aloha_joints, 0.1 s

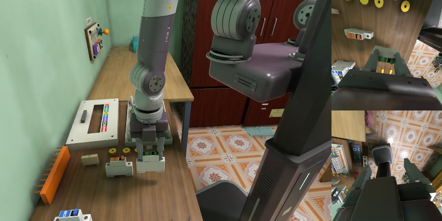R joints -8 13 0 119 0 48 8, 386 -144 371, 0 0 -100, 0 -100 0, 94. L joints 100 12 69 86 -2 13 58, 6 474 115, 0 -1 -100, -40 -92 1, 44. Torso joints 827. Base. Camera -372 629 502, 75 -40 -52, -46 -89 2
[1.752, 0.212, 1.207, 1.497, -0.026, 0.229, 1.004, 0.47, -0.134, 0.235, -0.007, 2.084, -0.001, 0.830, 0.134, 1.00, 0.827, 0.000, 0.000, 0.000]

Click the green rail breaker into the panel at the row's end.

[1.598, 0.107, 1.224, 1.601, -0.011, 0.223, 1.148, 0.36, -0.135, 0.234, -0.008, 2.083, 0.000, 0.832, 0.135, 1.00, 0.826, 0.000, 0.000, 0.000]
